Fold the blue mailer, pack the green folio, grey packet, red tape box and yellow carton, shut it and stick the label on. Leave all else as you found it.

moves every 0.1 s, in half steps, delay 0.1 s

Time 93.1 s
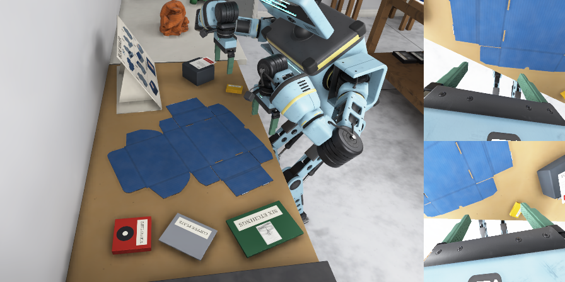C541 R512659551500600500462500593110e494639617 L545674475500600500461500592110e592652423

hold
B504503505
B514510516
B525518529
B531523537
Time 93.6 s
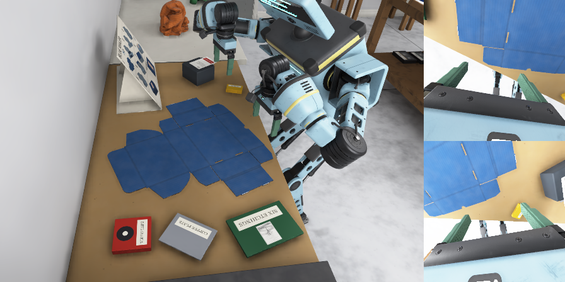C541 R511659545499600500460500591110e491639612 L546673470500600500459500591110e593652420

B529522535
B520515523
hold
hold
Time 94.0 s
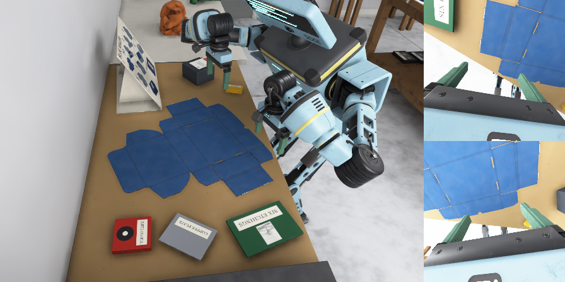C541 R506660522500600501452499588110e480639587 L547674451500600501451499587110e600652405

hold
hold
hold
hold
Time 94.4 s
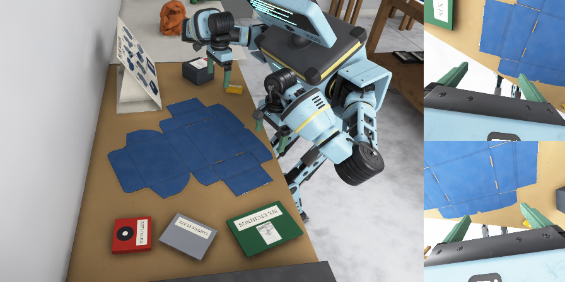C541 R506659524500600500452500588110e480639587 L547674453500600500451500587110e600652406

hold
hold
hold
R502502500500502498500
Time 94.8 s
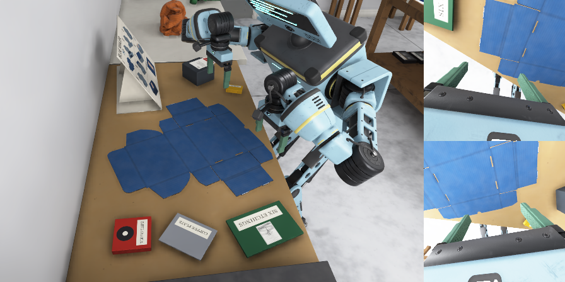C541 R506659524500600500452500588110e480639587 L547674453500600500451500587110e600652406

R508502499499504496500
R512502498499506492500
R516502498501508490500
R518504500500510488500e499502506
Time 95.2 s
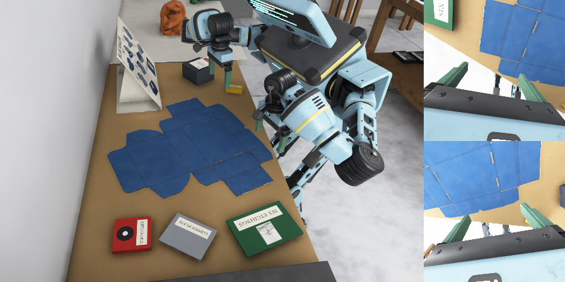C541 R508660523504600500455502589110e480640587 L547674453500600500451500587110e600652406

R524504499500512484500e499500508
R528504498499516480500e499502508
R532502498501518478500e499506506
R534500500503520475500e499508506
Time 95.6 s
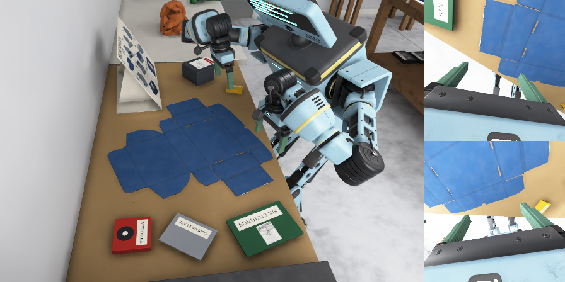C541 R513661523516599499465507593110e480640588 L547674453500600500451500587110e600652406

R540498499505522473500e499506506
R544498498506526469500e499510506
R546492498510528466500e499508506
R546486498511530462500e499510508
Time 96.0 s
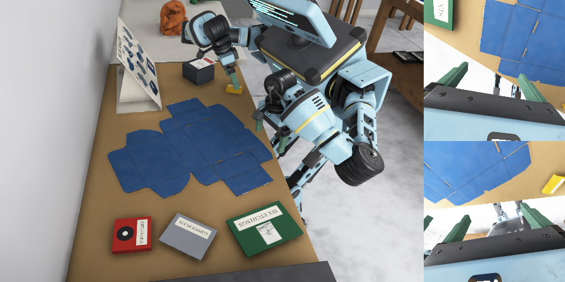C541 R522660522536593498484509598110e480642589 L547674453500600500451500587110e600652406

R548482498515532460500e499510508
R550476498519536457500e499510510
R550470498523538457500e499512510
R548462496528538452500e499512510
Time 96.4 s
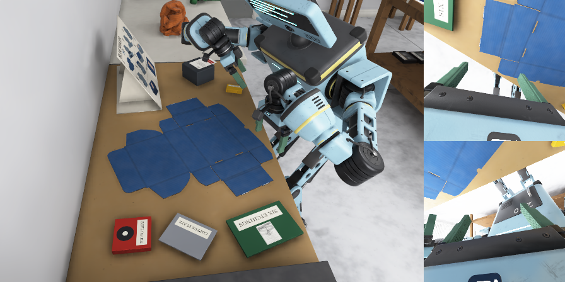C541 R532656522561579496511497599110e480644591 L547674453500600500451500587110e600652406

R546456494532538450500e499514510
R539448491538538447500e500510512
R535440489543538444500
R526436485549536441500
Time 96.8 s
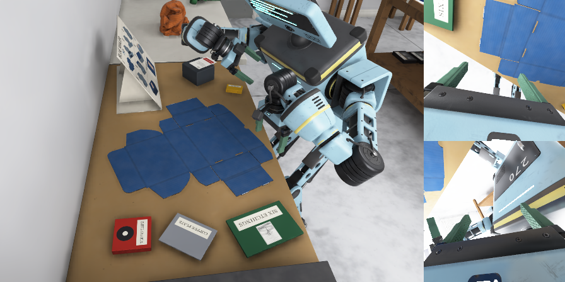C541 R542645520585553491531465588110e479646594 L547674453500600500451500587110e600652406

R516432482553534439500
R505426477558534436500
R494424472564530433500
R482426468568526431500
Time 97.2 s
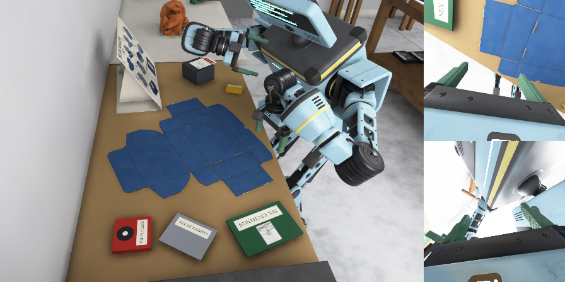C541 R545630516597515481523421557110e479649597 L547674453500600500451500587110e600652406

R467430464571522428500
R452434460573518424500
R442440457574514420500
R429450453576510418500
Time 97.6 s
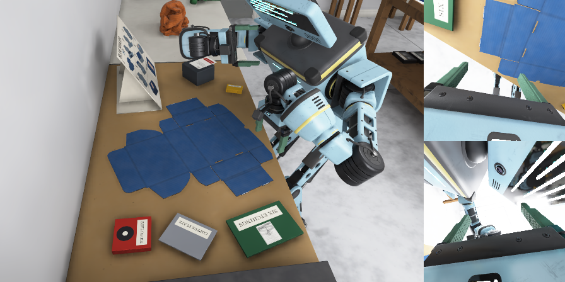C541 R537615508590477464478403507110e480653600 L547674453500600500451500587110e600652406

R419464450578504413500
R409476449577500409500
R400492446575498406500
R390510444574498400500
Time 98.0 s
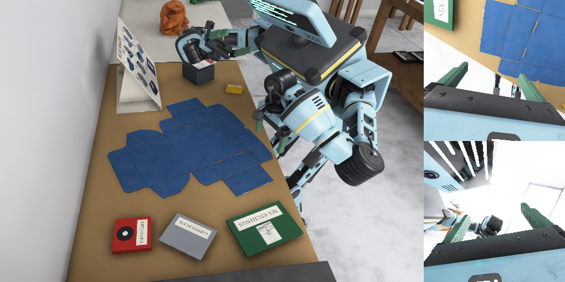C541 R518608497565452441425446462110e480655603 L547674453500600500451500587110e600652406

R381532439574500398500
R383550440570508404500
R394562447562516419500
R408570455557520438500
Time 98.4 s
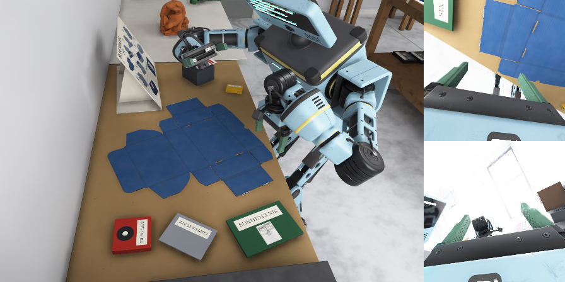C541 R494616485526456414415532458110e481657607 L547674453500600500451500587110e600652406

R419574464552522453500
R430578477551522459500e499488506
R442582487552520463500e500494500
R451586498552518465500e500494500
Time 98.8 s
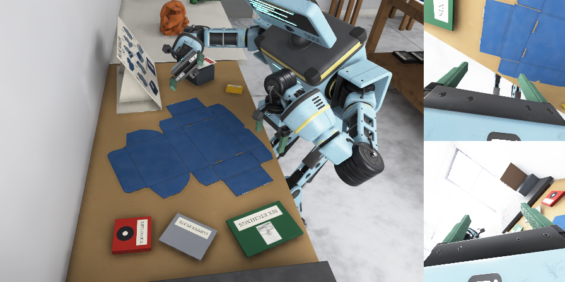C541 R477632479501487401431571490110e480655608 L547674453500600500451500587110e600652406

R463588509552518465500
R470590518552516465500
R481584527550514467500e500490500
R490582536550512469500
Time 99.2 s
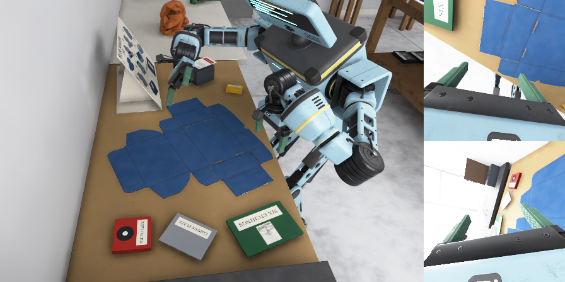C541 R470651481491526404452584527110e480654609 L547674453500600500451500587110e600652406

R499580542549508470500
R506572550549508470500
R513566555549506470500e498492500
R518554558545504472500e500496498
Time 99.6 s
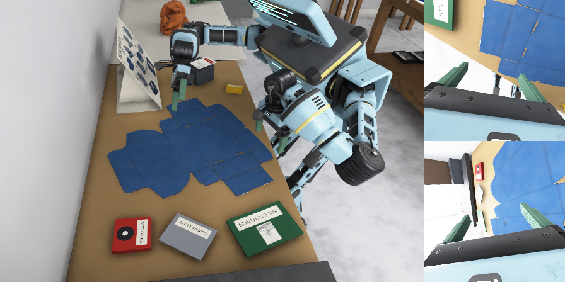C541 R470667490495559420475577559110e481651609 L547674453500600500451500587110e600652406

R522548562543502474500e500496500
R526538563541502477500e500490500
R527538565544500478500e500494498
R524522561540498483500e499490496
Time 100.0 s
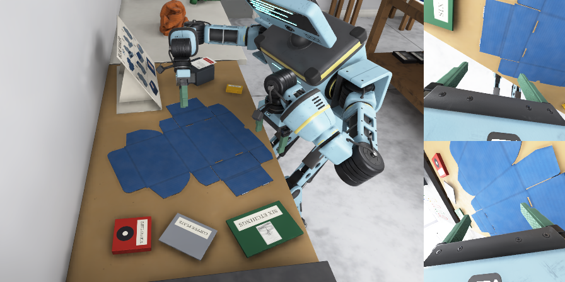C541 R475677504507581442489558581110e481651610 L547674453500600500451500587110e600652406

R520516560536494485500e499490496
R513510557533490492500e499492496
R505504554530488498500e499490494
R498500547527484503500e499490492
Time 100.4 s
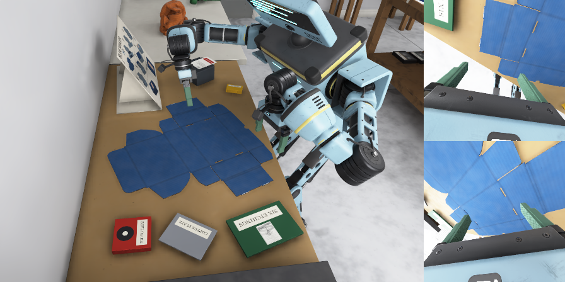C541 R479680516517592466489537592110e480649609 L547674453500600500451500587110e600652406

R489494542523480509500e499488490
R480490535520478514500e498486488
R474488532518478516500e498488488
R471488526516478516500e499486490
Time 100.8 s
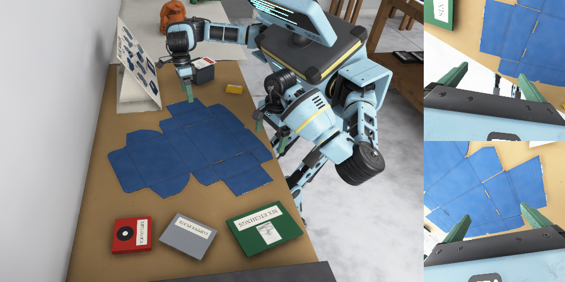C541 R476679525514598484474520594110e480646608 L547674453500600500451500587110e600652406

R474486519514480514500e498488488
R478486515512482513500e498494486
R479488513509484511500
R481490512507486509500
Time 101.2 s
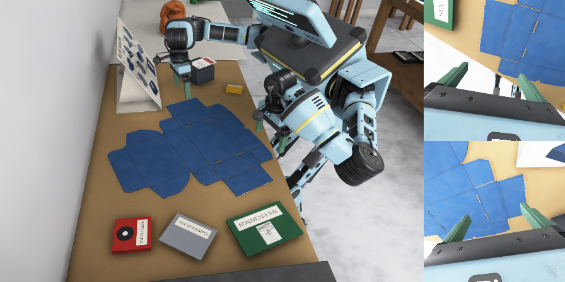C541 R471676529506600495459507591110e480644605 L547674453500600500451500587110e600652406

R485492510507490507500
R489492505505494507500
R492494503505496505500
R496498502502496502500
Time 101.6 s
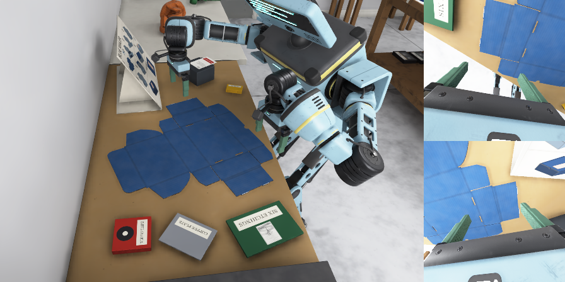C541 R468675531500600499452501588110e480642604 L547674453500600500451500587110e600652406

hold
hold
hold
R487516494500500500460e499500496 L461516479500500500460e496486501
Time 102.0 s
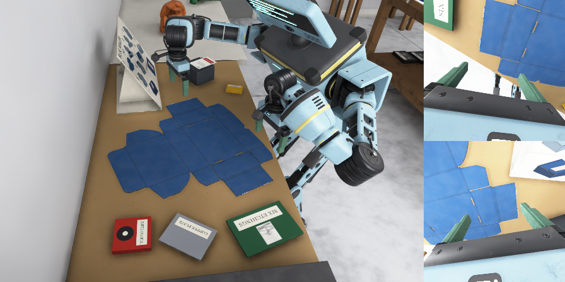C541 R468675531500600500451500587110e480642604 L547674453500600500451500587110e600652406

R474532487500500500460e499496492 L422532458500500500460e488472504
R468538484500500500460e498502488 L405540448500500500460e479466507
R468538484500500500460e498510484 L402540446500500500460e471468510
R468538484500500500460 L404540446500500502460e460482515
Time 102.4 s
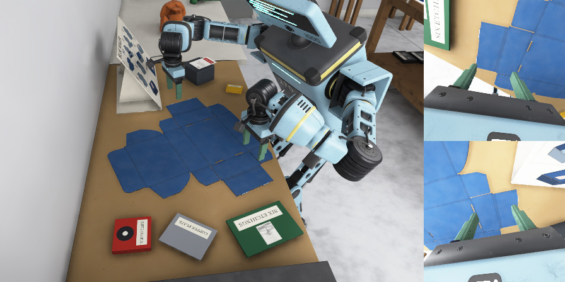C541 R463681529500600500451500587066e480642602 L532680444501600500451500587067e597648406

R468536484500500502460 L404540446500502502460
R468538484498500502460 L404542446500502502460
R470538486498500500470 L411540451498500502469
R481522490 L444524469
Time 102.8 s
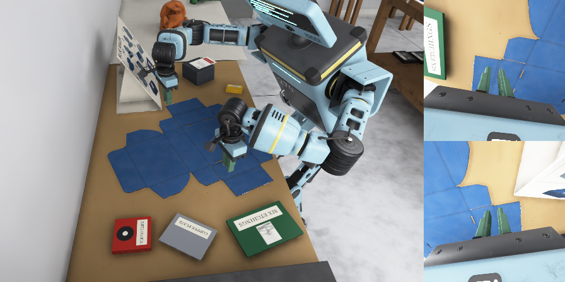C541 R456689526500600500451500587008e479645598 L511689433501600501451500587010e587647411

hold
hold
hold
R541506487 L496514502500500500500
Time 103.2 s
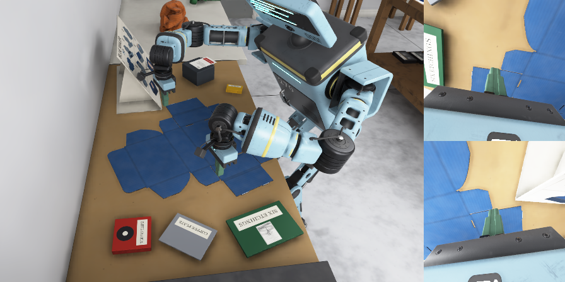C541 R454691525500600500451500587000e479647597 L507691431500600500451500587000e582648413

R581514471 L495530505
R598518463 L495538507
R598518465 L497536506
R596520465e500506472 L497536506
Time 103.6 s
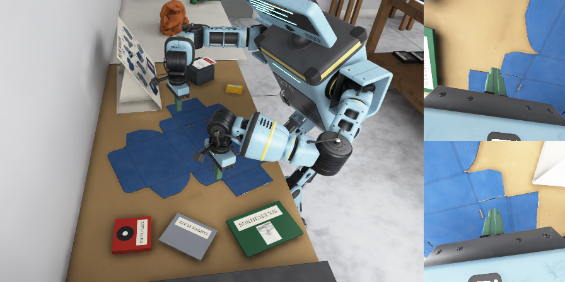C541 R470694519500600500451500587000e479649595 L506697432500600500451500587000e581651414

R594524466e502506466 L497536506e500510500
R586538467 L497536506
R573554472 L495534505
R544552482 L496534502
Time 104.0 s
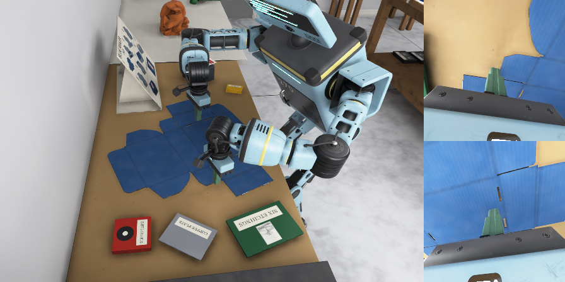C541 R489701511500600500451500587000e480651588 L505704433500600500451500587000e581654414

R515540494 L498528502
R502522500 L500518502
hold
hold
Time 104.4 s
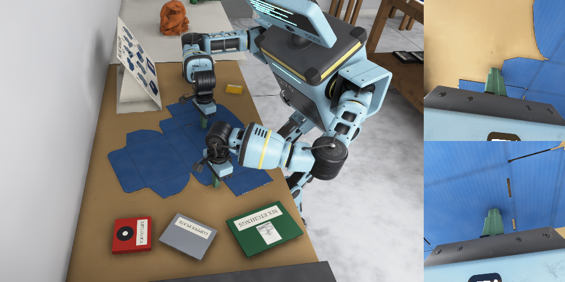C541 R493707510500600499451500587000e480656586 L505708433499600499451500587000e581656414

R498510500 L502506502502496498500
R498512500 L501504506
R498514500 L496504515500498500500
L489502524
L488494520
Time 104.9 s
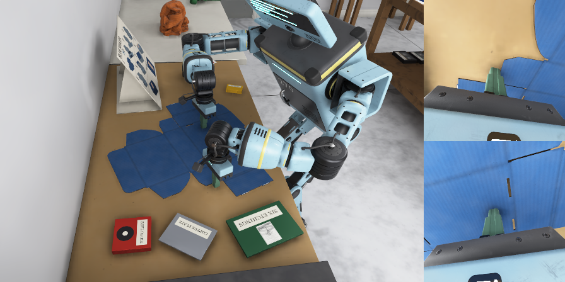C541 R493707510500600500451500587000e480656586 L505708434500600499450500586000e580656415

R500514500 L490484517
L490470519
L491458521
L486450530
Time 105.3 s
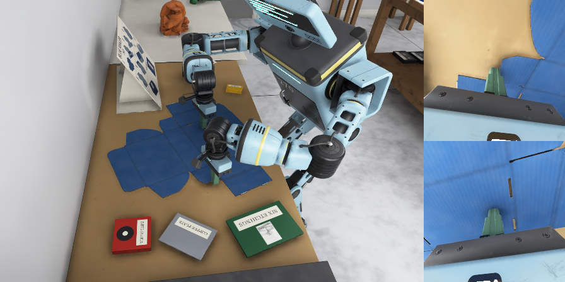C541 R493707510500600500451500587000e480656586 L504705435500600498449502586000e579655416

L479446541e476470515
L470452552
L464464561
L458490568
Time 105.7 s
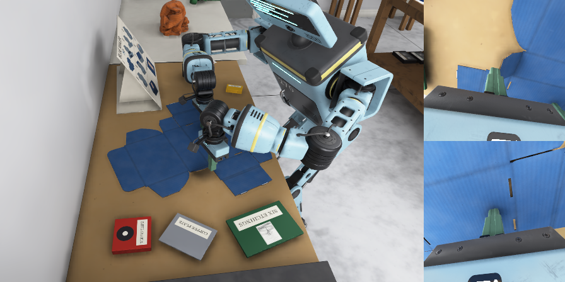C541 R493707510499600500452500587000e480656586 L500693441500600498449501586000e574649419

L457518570
L460530564502500500500
L463540557
L471550544
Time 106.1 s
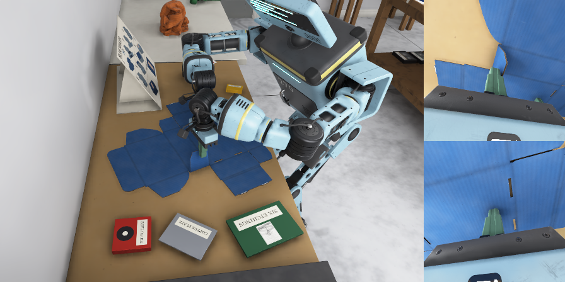C541 R493707510500600500452500587000e480656586 L492694456500600499450501586000e564650427

L480554531e484518520
L490546515
L501528506
L539492509
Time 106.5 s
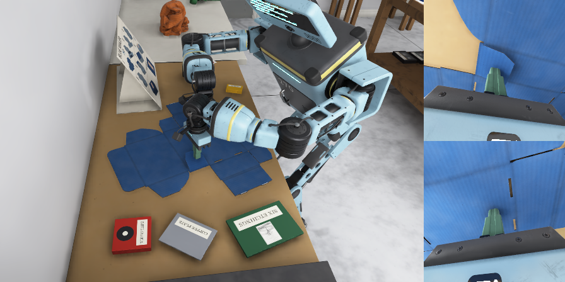C541 R493707510500600500452500587000e480656586 L488704463500600500450500586000e560654432

L580462514
L612466506
L626488494500500500500e584498429
L631502483
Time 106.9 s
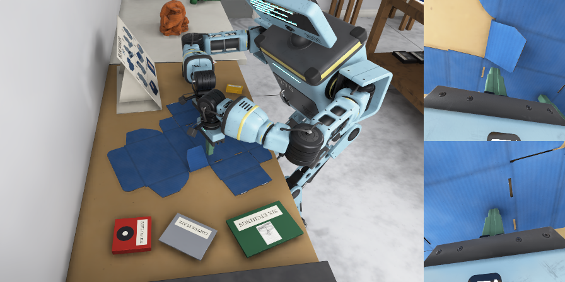C541 R493707510500600500451500587000e480656586 L503700465499600500450500586000e569654423

L632502477
L632504475500500498500
L632508479
L629522498e600506465
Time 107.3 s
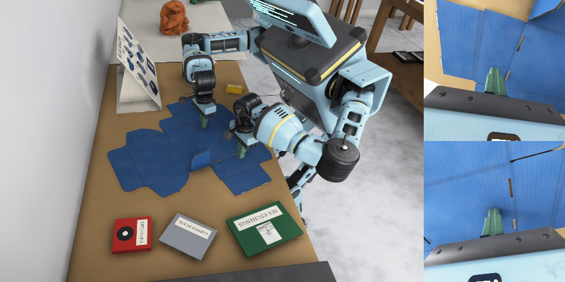C541 R493707510500600500451500587000e480656586 L531701461499600500450500586000e590655410

L615534515e580506478
L571536517e543512490
L523528509
L494516513
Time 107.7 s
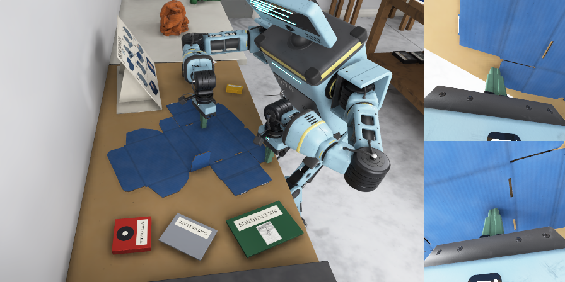C541 R493707510500600500451500587000e480656586 L553707462499600500450500586000e606657404

L484504520
L484496520
L486484514
L487470512
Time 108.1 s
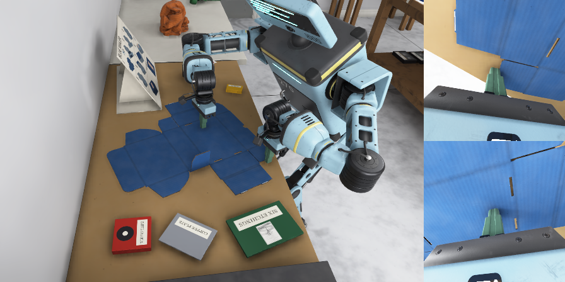C541 R493707510499600500451500587000e480656586 L553708464501600499449502586000e603658405

L486460514
L479450523
L472446534
L466450547
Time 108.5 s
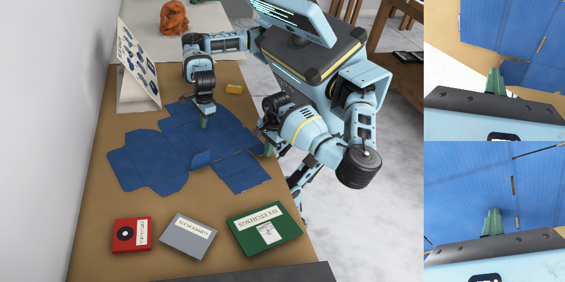C541 R493707510499600500451500587000e480656586 L552700466502600499449502586000e599654406

L459462556
L454488564
L450516567e424502540
L456536564e433512541
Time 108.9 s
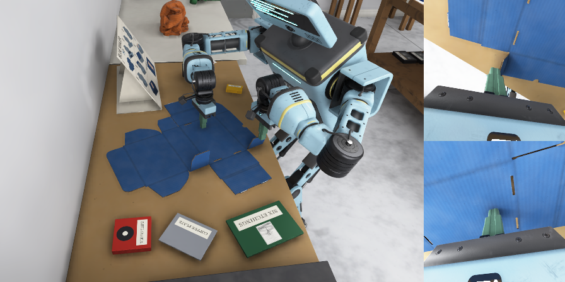C541 R493707510499600500451500587000e480656586 L545691477501600499449501586000e585650412

L463540557
L471550544
L480552529
L490544515
